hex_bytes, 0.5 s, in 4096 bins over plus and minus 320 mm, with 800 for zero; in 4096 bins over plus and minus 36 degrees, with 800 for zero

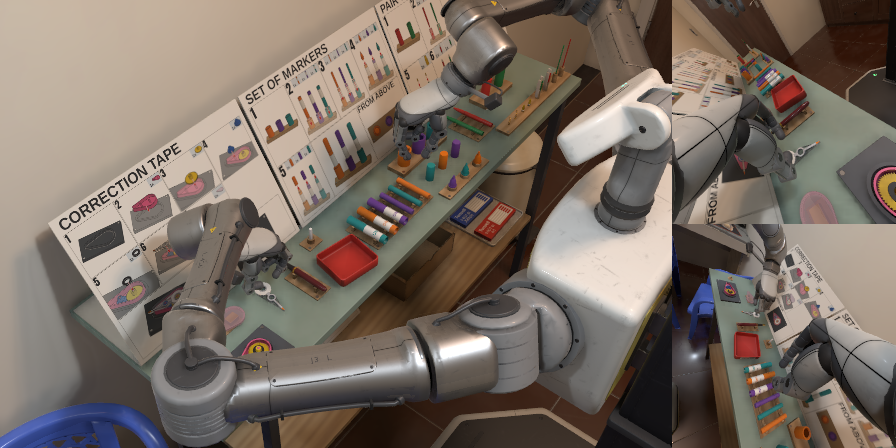R 147 909 1051, 0 100 0, -100 0 -10, 7, tips 16 33 134, 17 67 135, 7 47 80, -11 43 71. L -128 1079 885, 2 100 1, -73 3 -68, 11, tips 17 -32 122, 18 -71 124, 7 -47 80, -11 -43 71. Base. Camera 1123, 0 72 69, 100 0 0

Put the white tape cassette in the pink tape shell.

800800800800800800ED68008008008008008008008008008008008007F67F882C7FE80E7F0E49800800800800800800800800800800800800800800800
